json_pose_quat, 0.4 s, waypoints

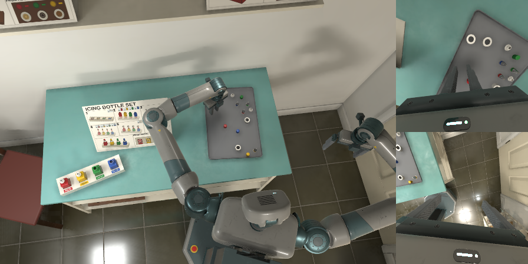R 481 -320 320, 0 0 -100, 0 -100 0, 128. L 626 294 92, -2 0 -100, 81 -59 -1, 27. Base. Camera -121 212 1659, 36 8 -93, 27 -96 2
{"right": {"position": [0.481, -0.320, 0.320], "rotation": [0.001, 1.000, 0.000, -0.001], "gripper": 0.128}, "left": {"position": [0.626, 0.294, 0.092], "rotation": [0.004, -0.892, -0.452, 0.007], "gripper": 0.027}, "base": [0.000, 0.000, 0.000]}

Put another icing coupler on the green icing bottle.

{"right": {"position": [0.480, -0.320, 0.320], "rotation": [0.000, 1.000, 0.000, -0.001]}, "left": {"position": [0.792, 0.215, 0.064], "rotation": [0.000, -0.902, -0.432, 0.000]}}
